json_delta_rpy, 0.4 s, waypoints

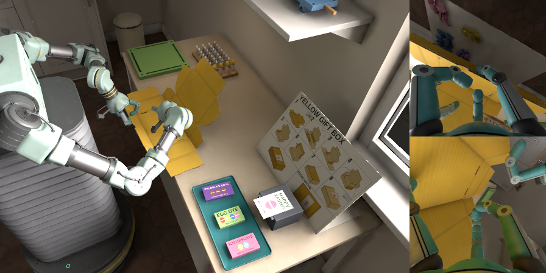R 508 15 97, -4 86 -51, -2 51 86, 62, tips 0 -105 131, 6 0 143, -6 0 143. L 383 31 54, 33 -27 -90, -69 58 -43, 13, tips 0 5 149, 16 -9 108, -17 -9 108. Base. Camera 223 -961 1036, 31 60 -74, 90 -44 2

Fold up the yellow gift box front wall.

{"right": {"position": {"x": -1.8, "y": 2.8, "z": -10.5}, "rotation": {"roll": 3.1, "pitch": 0.1, "yaw": 0.7}, "grip": 0.41, "thumb": {"thumb_x": 0.0, "thumb_y": -5.8, "thumb_z": -4.8}, "index": {"index_x": -6.3, "index_y": -0.3, "index_z": -2.9}, "middle": {"middle_x": 6.3, "middle_y": -0.4, "middle_z": -2.9}}, "left": {"position": {"x": 43.5, "y": 1.6, "z": 12.3}, "rotation": {"roll": -1.3, "pitch": -1.5, "yaw": 2.1}, "grip": 0.10, "thumb": {"thumb_x": 0.0, "thumb_y": -11.7, "thumb_z": -6.2}, "index": {"index_x": 0.4, "index_y": 0.0, "index_z": 0.4}, "middle": {"middle_x": -0.1, "middle_y": 0.0, "middle_z": -0.1}}, "base": {"forward": 0.0, "left": -0.1, "turn_left": 0.0}}
